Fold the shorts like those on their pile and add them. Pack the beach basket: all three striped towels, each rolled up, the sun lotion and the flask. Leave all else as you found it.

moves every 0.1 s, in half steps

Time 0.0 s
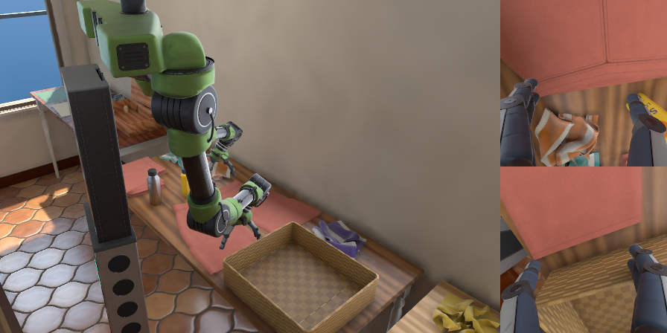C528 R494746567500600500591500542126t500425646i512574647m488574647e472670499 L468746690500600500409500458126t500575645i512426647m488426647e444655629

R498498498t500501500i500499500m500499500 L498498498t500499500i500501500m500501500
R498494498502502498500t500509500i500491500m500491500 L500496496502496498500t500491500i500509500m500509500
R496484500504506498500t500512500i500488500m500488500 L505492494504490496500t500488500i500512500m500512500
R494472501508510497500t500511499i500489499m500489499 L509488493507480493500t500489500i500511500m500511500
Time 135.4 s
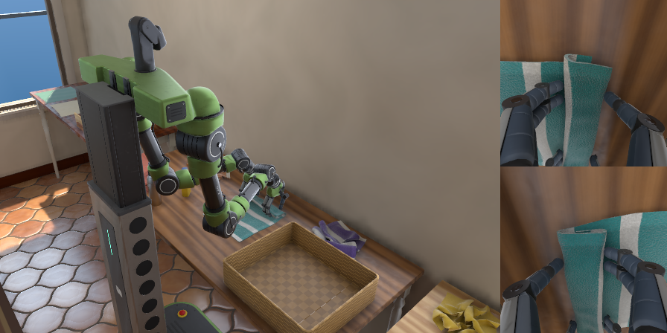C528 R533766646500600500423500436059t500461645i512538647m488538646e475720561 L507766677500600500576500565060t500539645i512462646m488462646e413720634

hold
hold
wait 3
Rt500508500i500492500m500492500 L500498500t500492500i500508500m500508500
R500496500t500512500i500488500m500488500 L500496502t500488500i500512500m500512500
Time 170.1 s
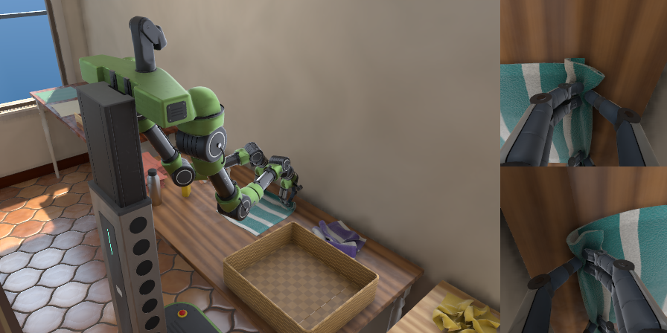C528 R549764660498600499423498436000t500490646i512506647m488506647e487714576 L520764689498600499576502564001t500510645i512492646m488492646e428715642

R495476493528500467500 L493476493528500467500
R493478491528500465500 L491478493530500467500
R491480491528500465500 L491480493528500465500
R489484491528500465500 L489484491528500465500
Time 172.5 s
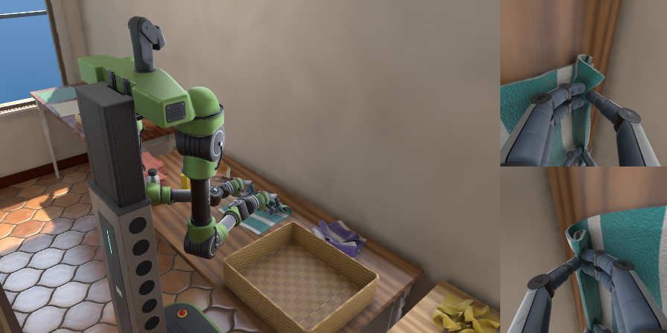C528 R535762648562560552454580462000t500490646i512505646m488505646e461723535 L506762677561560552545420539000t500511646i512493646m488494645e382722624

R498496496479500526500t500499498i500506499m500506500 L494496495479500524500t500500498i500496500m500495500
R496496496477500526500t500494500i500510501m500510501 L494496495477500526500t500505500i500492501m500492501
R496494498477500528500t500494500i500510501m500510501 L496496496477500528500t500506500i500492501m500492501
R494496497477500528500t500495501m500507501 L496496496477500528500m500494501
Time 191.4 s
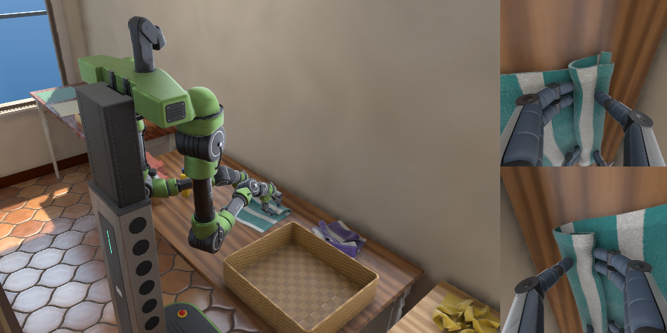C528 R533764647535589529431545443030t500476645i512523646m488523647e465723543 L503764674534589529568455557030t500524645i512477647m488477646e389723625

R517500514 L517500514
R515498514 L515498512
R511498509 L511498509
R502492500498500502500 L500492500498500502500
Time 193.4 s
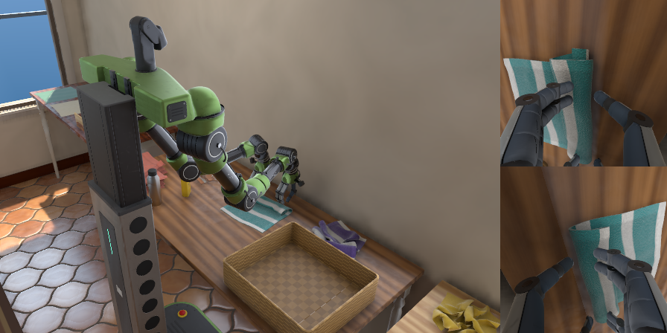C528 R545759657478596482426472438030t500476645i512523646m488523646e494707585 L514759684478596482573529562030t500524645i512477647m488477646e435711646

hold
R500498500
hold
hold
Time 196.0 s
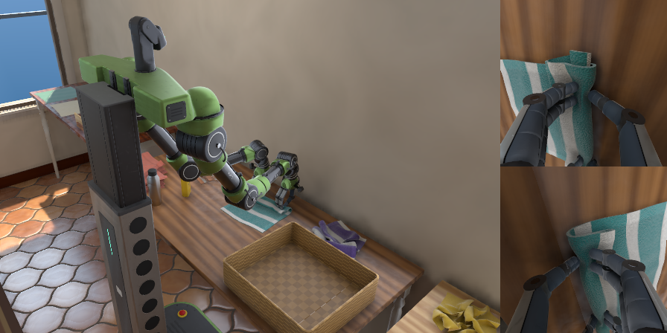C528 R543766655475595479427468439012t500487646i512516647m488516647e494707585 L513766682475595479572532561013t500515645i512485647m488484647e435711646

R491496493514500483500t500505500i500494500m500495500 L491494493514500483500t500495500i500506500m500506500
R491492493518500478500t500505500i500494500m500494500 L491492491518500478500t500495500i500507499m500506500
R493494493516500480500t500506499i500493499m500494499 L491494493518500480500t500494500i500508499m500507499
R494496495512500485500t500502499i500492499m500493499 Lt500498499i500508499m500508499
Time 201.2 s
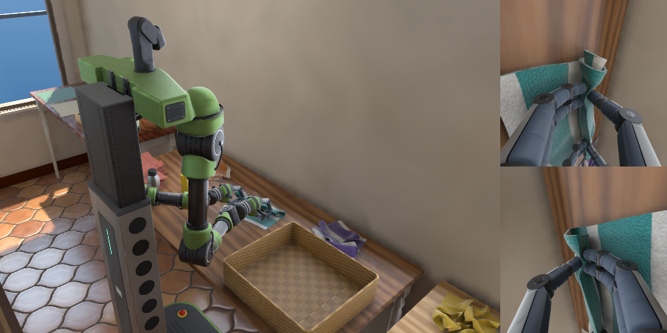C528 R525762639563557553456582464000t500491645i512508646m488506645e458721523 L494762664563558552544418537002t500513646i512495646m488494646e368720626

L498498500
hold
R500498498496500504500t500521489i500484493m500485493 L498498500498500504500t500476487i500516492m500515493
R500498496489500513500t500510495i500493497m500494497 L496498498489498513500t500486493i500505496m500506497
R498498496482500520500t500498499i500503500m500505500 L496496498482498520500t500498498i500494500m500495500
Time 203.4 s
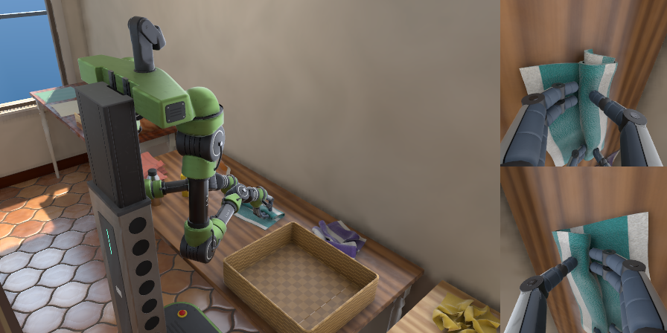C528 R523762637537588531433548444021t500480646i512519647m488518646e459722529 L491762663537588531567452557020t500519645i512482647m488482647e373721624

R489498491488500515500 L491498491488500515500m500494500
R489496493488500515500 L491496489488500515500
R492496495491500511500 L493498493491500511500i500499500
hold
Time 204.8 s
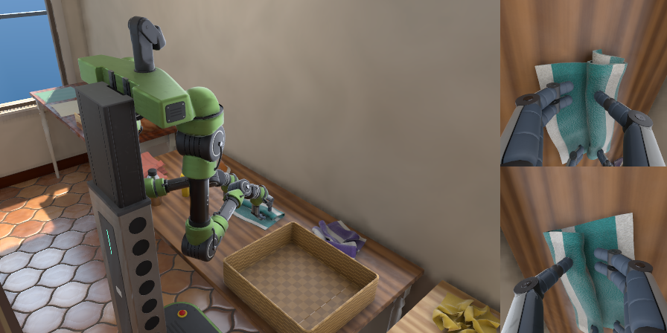C528 R522762635529593524429537441031t500475645i512524646m488523647e460722532 L489762661528593524571463560031t500524646i512477647m488476647e376721624

R500488500496500504500t500499500i500501500m500501500 L500488500496500504500t500502500i500499500m500499500
R502478500491500509500 L504478502491500509500
R506470505486500519500 L509472507484500518500t500501500
R511472509481500524500 L515472514481500524500
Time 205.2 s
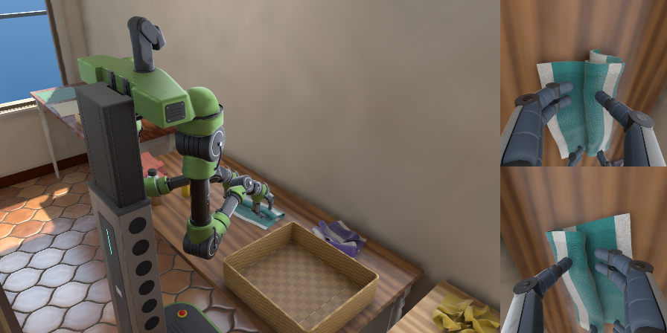C528 R522759635525595520427532439033t500475645i512524647m488524647e461723535 L490760661524595520572468561033t500526646i512476647m488475647e379722624

R522478520477500528500 L526478521477500528500
R531484527475500530500 L535484528477500530500
R540490536475500530500 L543490535475500530500
R546494539475500530500 L546494537475500530500
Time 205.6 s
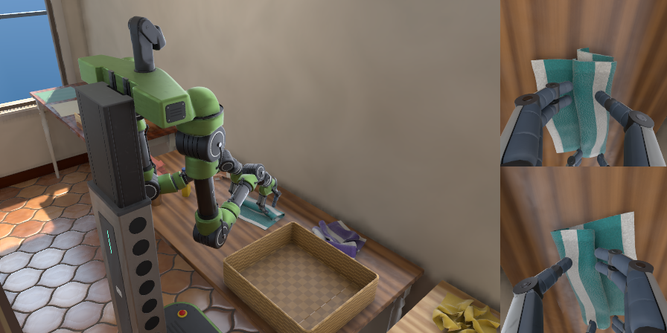C528 R526757639509599508424512437033t500474645i512525647m488524647e468723549 L494757665509599508576488564033t500526646i512476647m488475647e395723627

R544496537475500530500 L542496537475500530500
R539498532475500530500 L539498532475500530500
R533506528475500531500 L531506527475500531500
R528514523475500531500 L526514523475500531500
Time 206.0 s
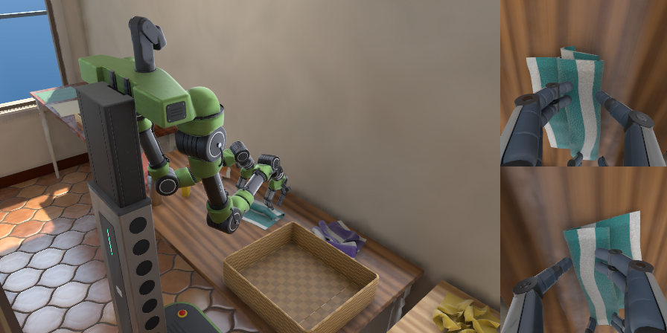C528 R533757644492599493423489437033t500474645i512525647m488524647e479719566 L501757670492599493576511564033t500526646i512476647m488475647e413721634

R519524514477500530500 L518524516475500530500
R511530509479500524500 L511530509479500524500
R504532502486500519500 L504532502484500516500
R500530500491500511500 L500530500491500511500
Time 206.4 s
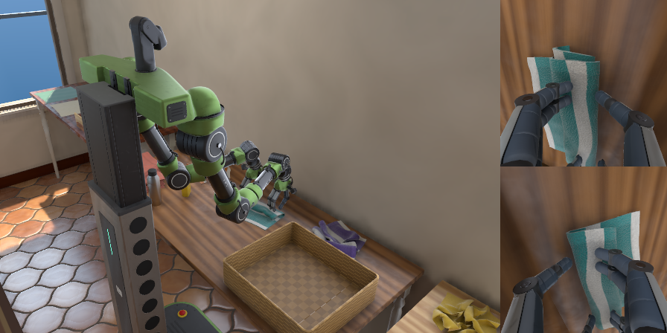C528 R535762646476595480427469439033t500474645i512525647m488524647e486714575 L503763672476595480572531561033t500526646i512476647m488475647e424717639

R498524498495500506500 L498526498
R498520498 L498518500
L498512500
hold
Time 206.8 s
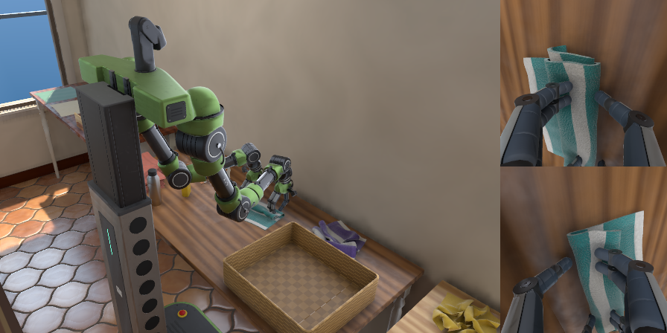C528 R535765646474594479427467440033t500474645i512524646m488524646e487713576 L503765672474594479572533561033t500525645i512476647m488475647e425716640

hold
Lm500501500
hold
Lt500502500i500500499
Rt500504500i500495500m500495500 L496502498t500496501i500506500m500505500
R496500498498500502500 L494502495498500502500t500496500i500505500
R494500495t500504500m500495500 Lt500496500i500505500m500505500
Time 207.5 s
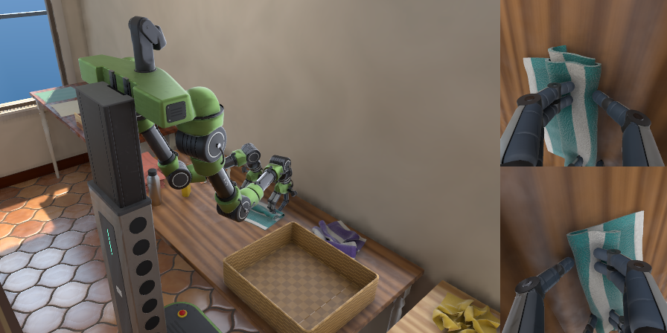C528 R535765646474594478428466440027t500478645i512522647m488522647e488713576 L503766672474594478572534561026t500521645i512479647m488478647e425716640

R494500495t500504500i500495500m500495500 L494502495t500495500i500506500m500506500
R492500495t500504500i500495500m500495500 L492500495500500502500m500506500
R493500493t500504500i500495500m500494500 L493500493t500495500i500506500m500506500
R493498493505500494500t500504501i500494500m500494500 L491498493504500496500t500495500i500507499m500507499
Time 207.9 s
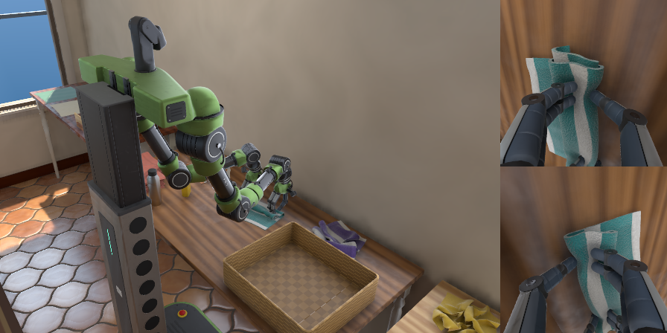C528 R534765645474594478428466440019t500482645i512518647m488518647e487713576 L502765672473594478572535561018t500517646i512483647m488482647e425716640

R493496493509500489500t500504501i500494500m500494500 L491496493509500489500t500494500i500507499m500507499
R491494493516500482500t500505500i500494500m500493500 L491494491516500482500t500494499i500507499m500507499
R489492491521500476500t500507499i500493499m500493499 L489492491521500476500t500498499
R491494491518500478500t500507499i500493499m500492499 L491492491518500478500i500507499m500507499
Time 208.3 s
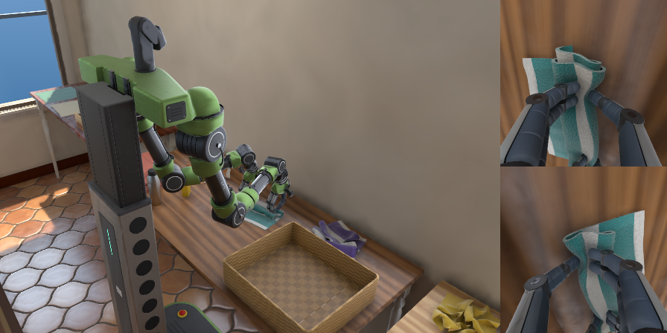C528 R533764645481597484425475438011t500486646i512515647m488514648e483716571 L501765671481597484574525563013t500516646i512487647m488485647e419719637

R495496493514500483500t500506499i500493499m500492498 L492496495514500483500i500507499m500507499
Rt500502499i500493499m500492499 Lm500506499
Ri500493499m500497499 Lt500498499i500507499m500507499
Rt500512495i500491496m500491496 L500500500i500507499
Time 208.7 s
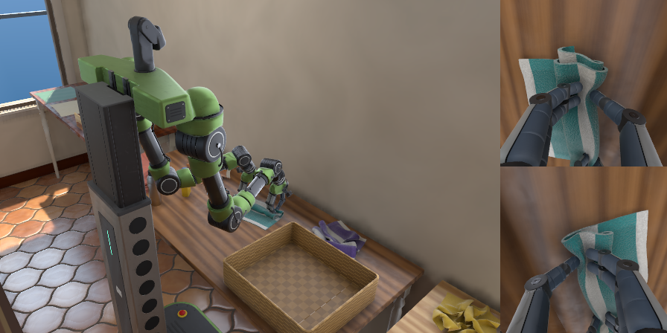C528 R533764644488599490424484437009t500486647i512511648m488512648e480718567 L501764670488599490575516564011t500518646i512490648m488489648e415720635

Rt500521490i500485493m500484492 Li500507499m500507499
Rt500528485i500480489m500479489 Lt500498499i500508499m500507499
Rt500526486i500480490 Li500503499m500508499
Rm500480491 Lm500508498
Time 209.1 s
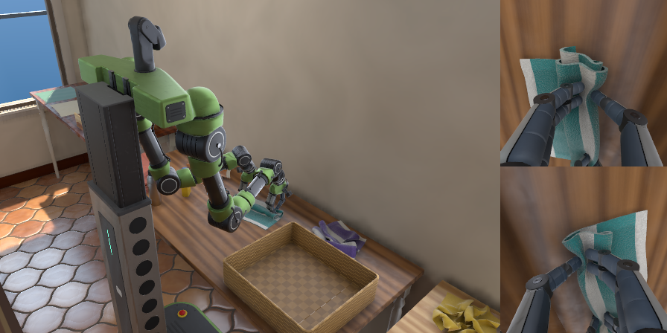C528 R533764644488599490424484437004t500489645i512511647m488510647e480718567 L501764670488599490575516564010t500519646i512493648m488492648e415720635

Lt500496499i500506498m500505498
Lt500487495i500513495m500511495
Lt500478490i500519491m500517491
Lt500474487i500522488m500521488
Lm500520489
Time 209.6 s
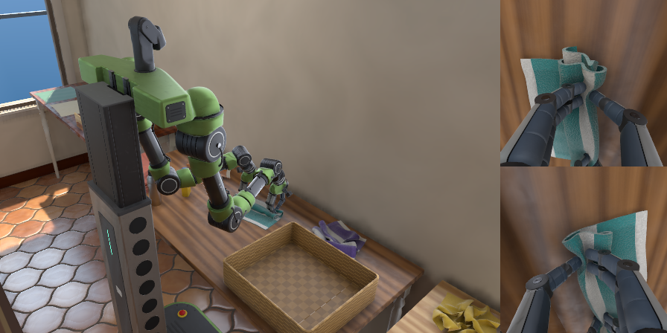C528 R533764644488599490424484437004t500489645i512511647m488510647e480718567 L501764670488599490575516564004t500516645i512496647m488494647e415720635

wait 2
R498496498505500494500 L498496498505500494500
R498492496509500487500 L498492496509500489500
R499486492518500478500 L499486492518500478500
R497480488525500470500i500481491 L497480490525500470500i500520489
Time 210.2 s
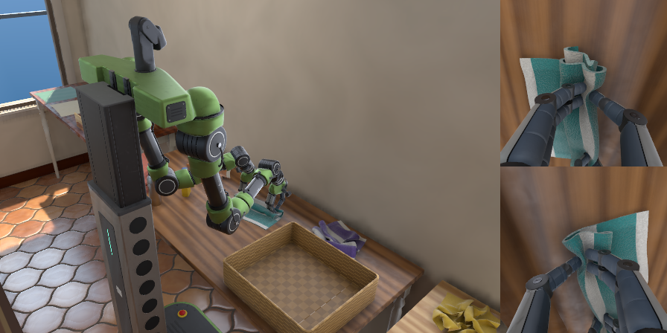C528 R533763644493600494423491436004t500489645i512510647m488510647e478719564 L501763670493600494576510564004t500516645i512496647m488494647e412721633

R493476487528500465500 L493476487530500465500
R491474487530500463500 L491474487530500463500
R487476487530500463500 L487476489530500463500
R485478486532500463500 L485478488530500463500
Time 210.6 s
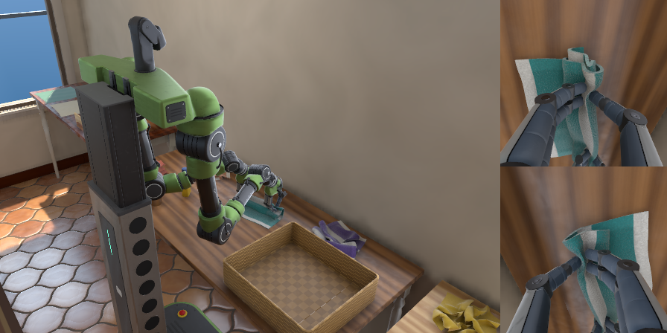C528 R532759643512599510424516437004t500489645i512510646m488509646e470722552 L501759669512599510575484564004t500516645i512496647m488495647e399723628

R483480486532500463500 L481482486532500463500
R482484484532500463500 L480484484532500463500
R478488482530500463500 L476488481532500463500
R474494477530500463500 L472494479530500463500
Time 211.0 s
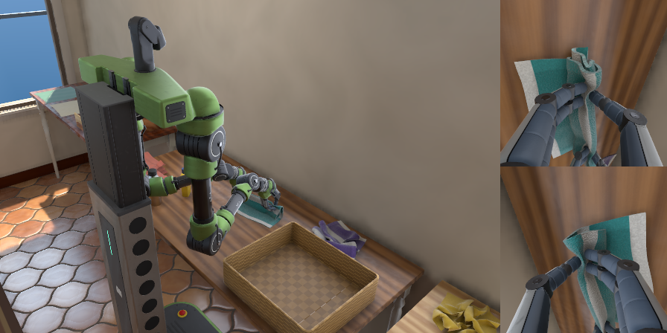C528 R531757641530592525429539442004t500488646i512510646m488509646e462723539 L499757667529592525570461560004t500516645i512496647m488495646e384723625

R469498473530500463500 L469498473530500463500
R465500470530498463500 L463500470530502465500
R461502468530498463500 L461502466532502465500
R461504468530498465500 L459502466530502465500
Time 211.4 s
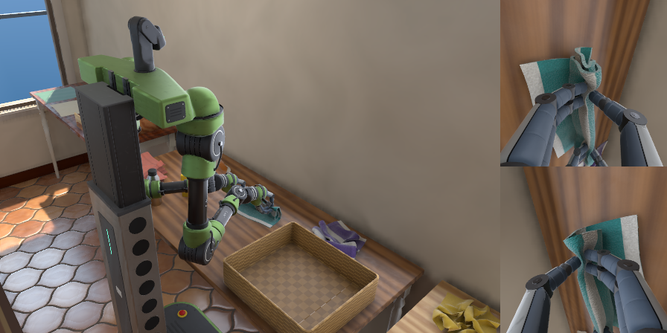C528 R525756637549577541441564451004t500488646i512509645m488508646e458721524 L493756663548577542559436550003t500516645i512497647m488495646e370720625

R461506470525498470500 L461506466525500470500
R463510472518498478500 L465510470519500476500
R467516474514500483500 L467518472514500483500
R469526475512500485500 L470524475512500485500t500477489
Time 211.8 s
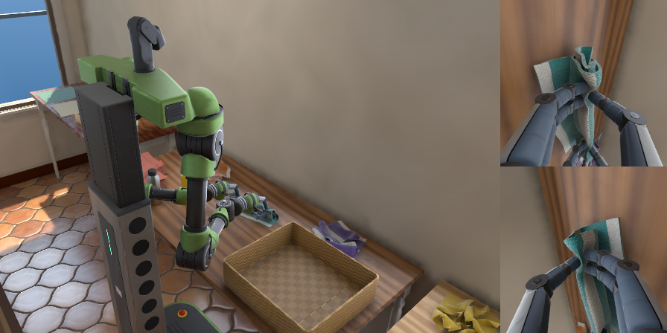C528 R519757632559564550451577459003t500488646i512509645m488508646e457719515 L487757658559564550548423541002t500515644i512497646m488496646e362718629

R474526477511500487500 L472526477509500489500
R480524482509500491500 L480522484507500491500
R489514489 L487514489
R494506495
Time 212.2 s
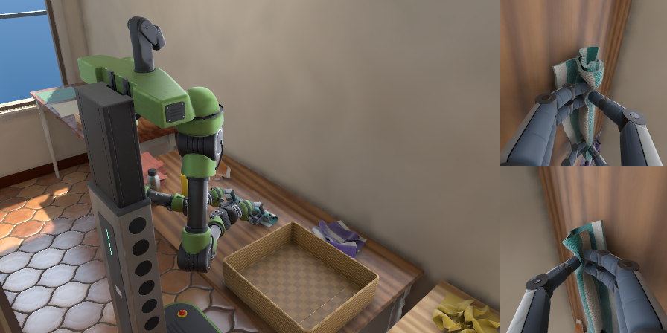C528 R516761629562558553456582463003t500487646i512509645m488507645e459718512 L484761655562558553544419538002t500515644i512497646m488496646e360717632

hold
L498500500
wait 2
R498498498493500507500t500524487i500485494m500485493 L498500500493500507500t500480491i500516491m500515492
R498498496486500517500t500514493i500493497m500494497 L496498498486500517500t500488496i500505496m500505496
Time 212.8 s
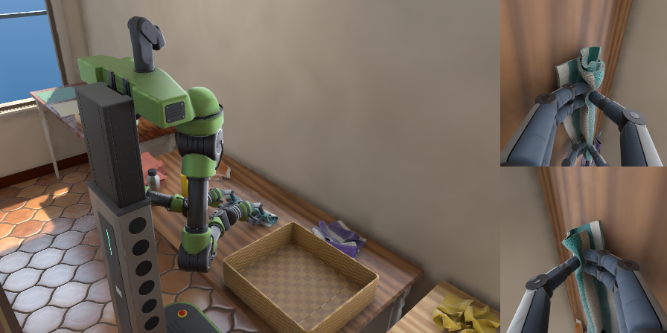C528 R516761629562559552455581463003t500487646i512509645m488507645e459718512 L484762655562559552545419538002t500515644i512497646m488496646e360717632

R498498496479500524500t500501498i500503500m500504500 L496496498479500524500t500497500i500493499m500493499
R496496496477500526500t500497499i500506501m500507501 L494496495477500528500t500501501i500489500m500490500
R496496498477500526500t500497499i500506501m500506501 L496498496477500528500i500490500m500491500
R494496497477500528500t500497500i500504501m500505501 L496498496477500528500t500503501i500492500m500494501
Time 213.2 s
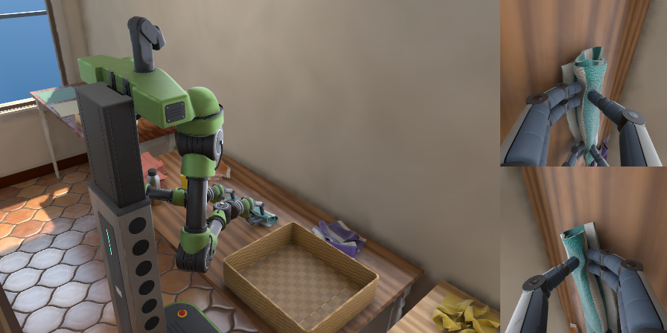C528 R515762628554571545446571455011t500485645i512513646m488513646e457718512 L483762654554571546554429546009t500515645i512488646m488488646e360717630

R494496499477500528500m500502500 L496498496477500528500i500497500m500498501
R494498497479500526500i500500501 L496496498477500526500t500501500i500500501
R496498500484498518500t500501500i500499500m500499500 L498496498484502518500t500499500i500500501
Lt500495499i500503499m500503499
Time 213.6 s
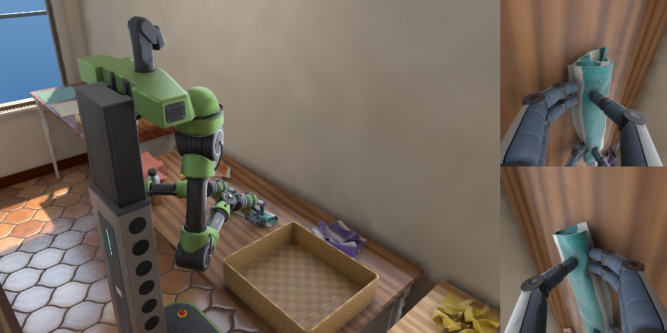C528 R514762628543583536436556447016t500483645i512516647m488516647e457719516 L482762654542583536563445554016t500517645i512484647m488485647e362718628

Rt500504499i500496499m500497499 L498500498t500492498i500506498m500506498
Rt500507498i500494498m500494498 Lt500494498i500505498m500505498
Rt500505498i500496498m500496498 Lt500498499i500502499m500502499
Rt500502499i500498499m500498499
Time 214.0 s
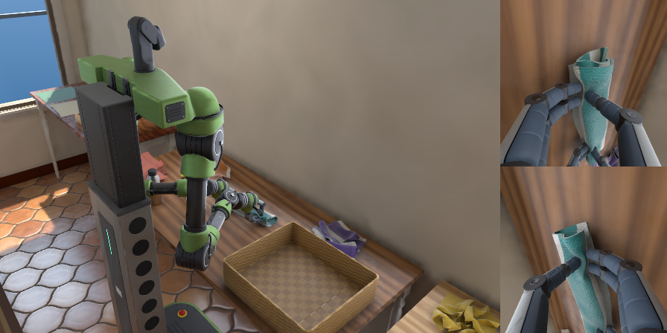C528 R514761628540585534435553445007t500488644i512512645m488512645e457719516 L482762653540585534565448555005t500511644i512488645m488489645e362718627

Rm500500501 Lt500502501i500499501m500499501
Rt500499501i500500501
R496500498498502504500t500498501i500501501m500501501 L498500498498500502500t500503501i500498501m500498501
R493500493495502508500t500493501i500506501m500506500 L494498495495500506500t500507501i500494501m500493501
R491498491493500509500t500488501i500511500m500511500 L491498493491500509500t500513501i500489501m500488501
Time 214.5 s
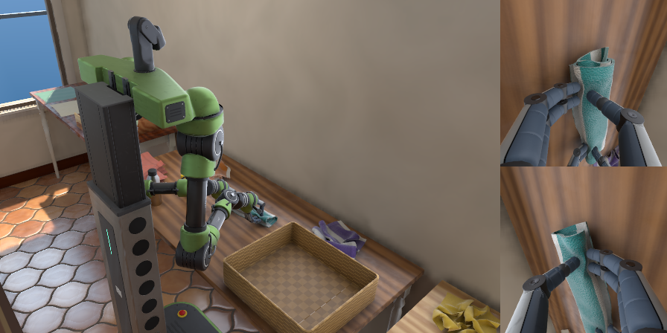C528 R514762627539586533434551445012t500485645i512514647m488514646e457719517 L482762653539586533566449555011t500514645i512486646m488487646e362718627

R489498489491500511500t500488500i500512500m500512500 L489498491491500513500t500513500i500488500m500487500
R489498489489500513500t500492500i500509500 L489500489489500513500t500509500i500492500
R487498491489500513500m500504500 L489498489489500513500
R489500493491500511500 L491498491491500511500
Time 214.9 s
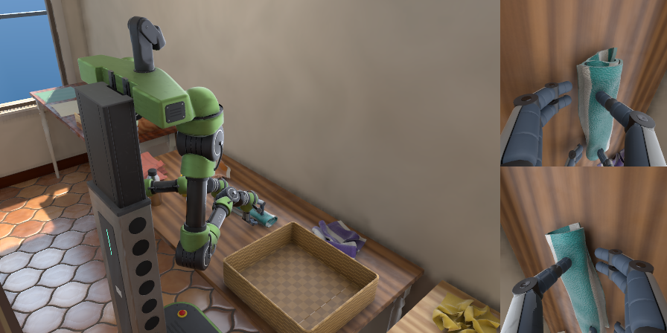C528 R512761626534589529431545443034t500474645i512525647m488525647e457719517 L480762652534590528569456558035t500526645i512475647m488475646e363718627

R492500495
hold
L498500498
hold
hold
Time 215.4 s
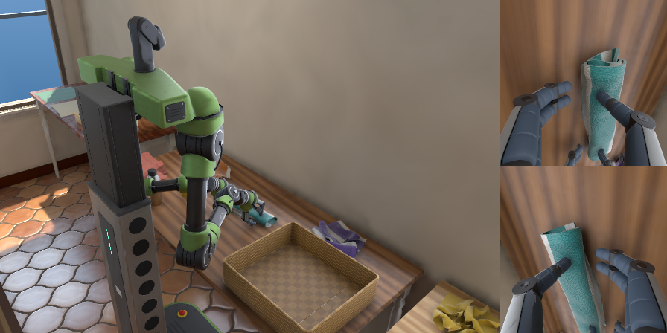C528 R511762625531592526430540441036t500473645i512526647m488526647e457720518 L479762651530592526570460559036t500527645i512474647m488474646e364718627

R500496500498500502500t500491500i500508500m500509500 L500496500498498502500t500509500i500491500m500492500
R502494502496500504500t500483500i500517500m500517500 L502494502498498504500t500517500i500483500m500483500
R503490506495500508500t500476500i500524500m500524500 L506488505495496506500t500524500i500476500m500476500
R505488509493500509500t500475500i500526500m500526500 L507488507493496507500t500525500i500474500m500474500
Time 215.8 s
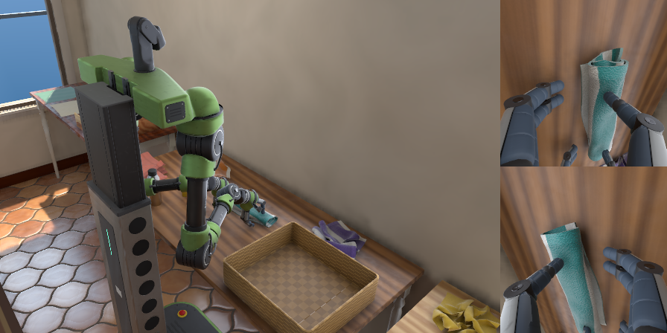C528 R511761625529593524429538441066t500458646i512541647m488541647e457720519 L479761651528593525570462560066t500542646i512459647m488459647e365719626

R505486511493500511500 L509486507491496509500
R505484511491500511500 L511484507491496511500i500490499
R505484513491500511500 L511484507491496511500
R505486511491498511500 L511486507491496511500
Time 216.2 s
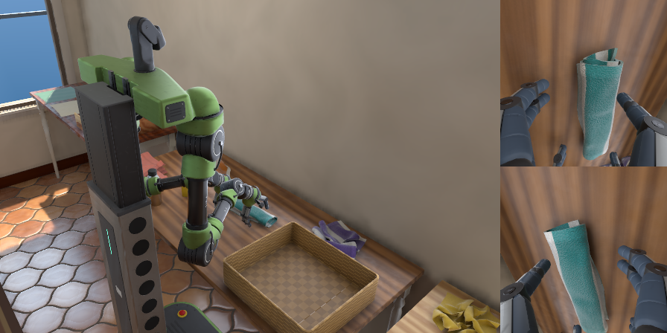C528 R512759627523595520427531439100t500441646i512558647m488558647e458721525 L481759652523595521571469564101t500559645i512442647m488441647e370720625

R507488513491498511500t500499500 L511488507491496511500
R507488511491500509500 L511488509491496511500
R509488511491500509500 L511490509491494509500
R507490511491500509500 L511490509491494509500
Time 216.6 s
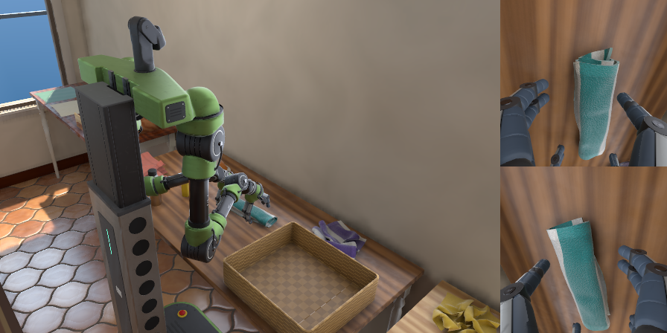C528 R513757629518597515425523438101t500440646i512558647m488559647e460722531 L483757654516597516571477567101t500560645i512441647m488441647e377722625

R509490511491500511500 L511490507491492509500
R509490511491500511500 L513490507491494509500
R509490511491500509500 L513490507491494509500
R509490511493500509500 L515490508489494509500
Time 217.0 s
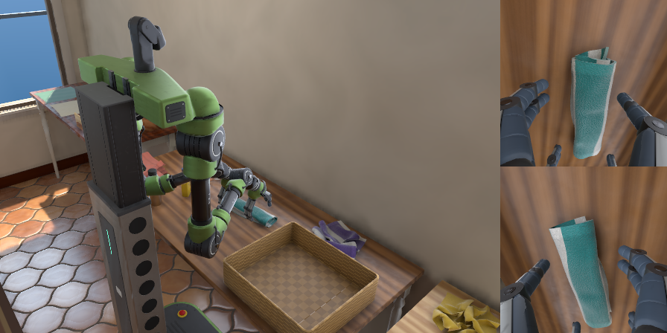C528 R515756631512599510424515436102t500440646i512558647m488559647e462723537 L485756655511599511569484570101t500560645i512441647m488441647e383723625

R509492511493500509500 L513492507491492509500
R509494511493500511500 L514494505491492509500
R509500511491500511500 L513500507491494509500
R509504511491500509500 L513504507491494509500
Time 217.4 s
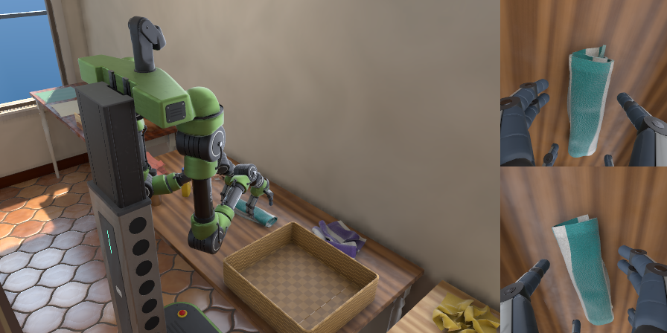C528 R516755633506600506424508436102t500440646i512558647m488559647e464723543 L487755656505600506567492574101t500560645i512441647m488441647e390723626

R509514511491500509500 L513514507489494509500
R507520509491500509500 L512522505491494509500
R503528506 L508526505493494505500
R502530502 L504530502
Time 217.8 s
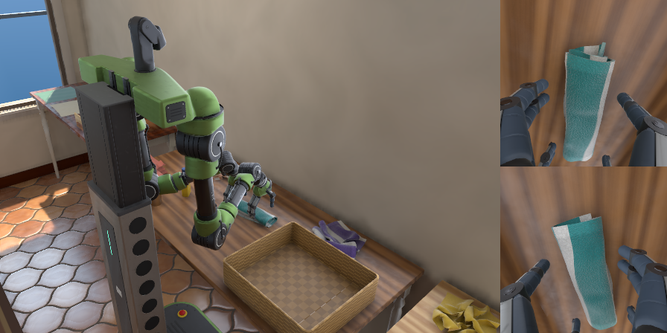C528 R518758635501600501423501436102t500440646i512558647m488559647e467723548 L489758657500600501565499576101t500560645i512441647m488441647e395723627

R498534500500500502500 L500532500
R498534498 L498534498500500500500
R498532498 L498532498
R500528500 L500528498
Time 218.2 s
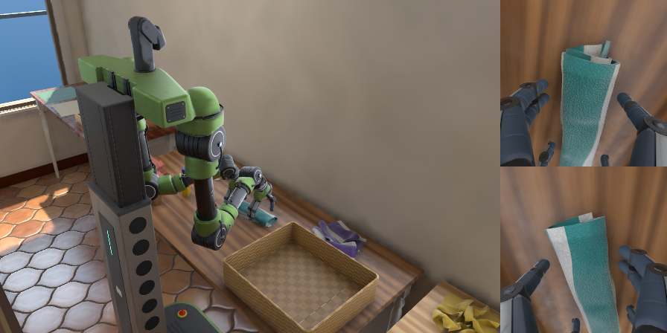C528 R518764635500600500424500436102t500440646i512558647m488559647e466723547 L489764658500600500564500577101t500560645i512441647m488441647e395723627

R500522500 L498522498
R500518500 L498518498
hold
L498506500
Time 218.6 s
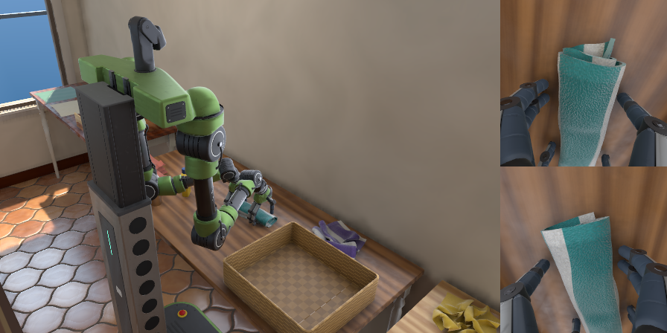C528 R518767635500600500423500436102t500440646i512558647m488559647e466723547 L490767657500600500564500577101t500560645i512441647m488441647e394723627

hold
hold
hold
Rt500504500i500497500m500496500 Lt500496500i500504500m500504500
Rt500512500i500489500m500488500 Lt500488500i500512500m500512500
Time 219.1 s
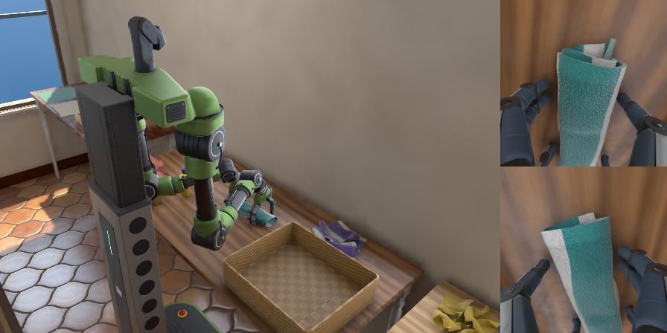C528 R518767635500600500423500436098t500442646i512557647m488557647e466723546 L489767658500600500564500577097t500557645i512443646m488443647e394723627

Ri500489500 Lt500488500i500512500m500512500
Rt500511500i500489500m500488500 Lt500488500i500512500m500512500
Rt500511500i500489500m500488500 Lt500488500i500512500m500512500
Rt500512500i500489500m500488500 Lt500488500i500512500m500512500
